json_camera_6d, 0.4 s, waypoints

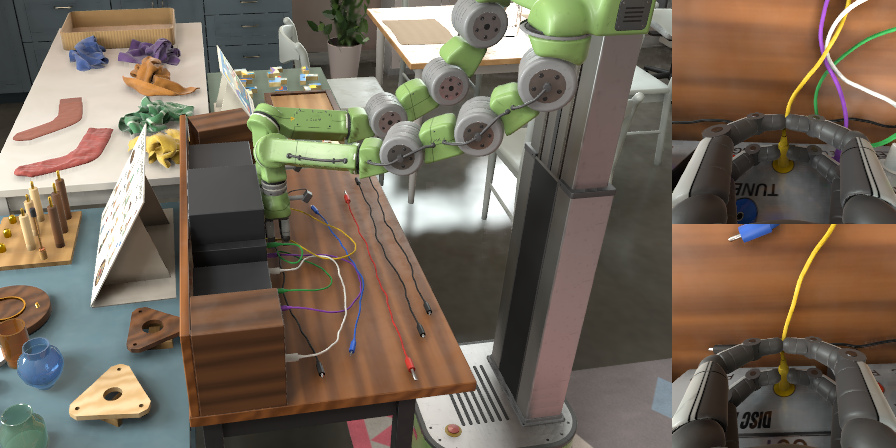R -176 -41 1940, -1 85 52, 17 52 -84, 0, tips 19 -7 131, 18 6 131, -18 10 130, -18 -11 130. L -146 46 1801, 0 85 53, 19 52 -83, 0, tips 18 7 131, 18 -5 130, -18 -10 130, -18 10 130. Base. Camera 1022, 1 -85 -53
{"right": {"position": [-0.176, -0.041, 1.940], "rotation": [0.985, -0.086, 0.151, 0.174, 0.516, -0.839], "gripper": 0.000, "thumb": [0.019, -0.007, 0.131], "index": [0.018, 0.006, 0.131], "middle": [-0.018, 0.010, 0.130], "ring": [-0.018, -0.011, 0.130]}, "left": {"position": [-0.146, 0.046, 1.801], "rotation": [0.982, -0.099, 0.159, 0.187, 0.518, -0.835], "gripper": 0.000, "thumb": [0.018, 0.007, 0.131], "index": [0.018, -0.005, 0.130], "middle": [-0.018, -0.010, 0.130], "ring": [-0.018, 0.010, 0.130]}, "base": [0.000, 0.000, 0.000]}

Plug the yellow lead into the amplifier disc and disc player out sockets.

{"right": {"position": [-0.177, -0.040, 1.941], "rotation": [0.984, -0.082, 0.159, 0.178, 0.518, -0.837], "gripper": 0.020, "thumb": [0.018, -0.019, 0.131], "index": [0.018, 0.019, 0.130], "middle": [-0.018, 0.019, 0.130], "ring": [-0.018, -0.019, 0.130]}, "left": {"position": [-0.148, 0.047, 1.801], "rotation": [0.983, -0.091, 0.162, 0.186, 0.519, -0.834], "gripper": 0.020, "thumb": [0.018, 0.019, 0.130], "index": [0.018, -0.019, 0.130], "middle": [-0.018, -0.019, 0.130], "ring": [-0.018, 0.019, 0.130]}, "base": [0.001, 0.000, 0.001]}
